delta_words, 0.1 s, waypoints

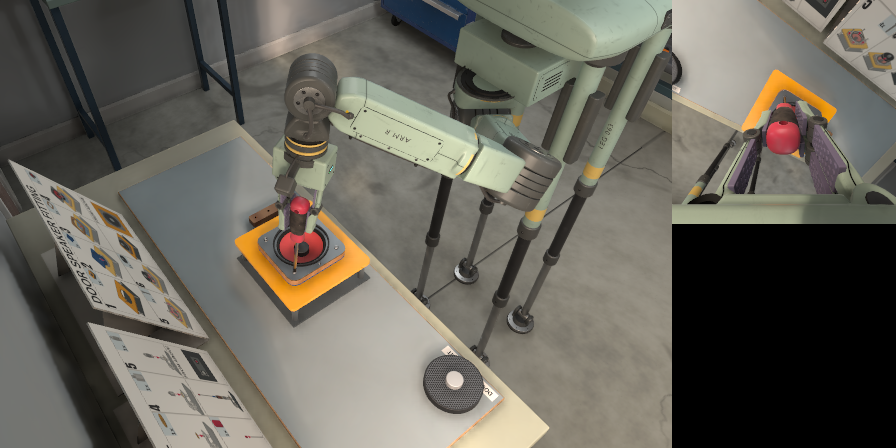R -57 681 607, -11 99 -7, -93 -8 35, 28. Base. Camera 921, 0 75 66, 100 0 0

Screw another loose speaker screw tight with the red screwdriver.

R down 4 tipnear 3 cw 31 close 9 B500500500
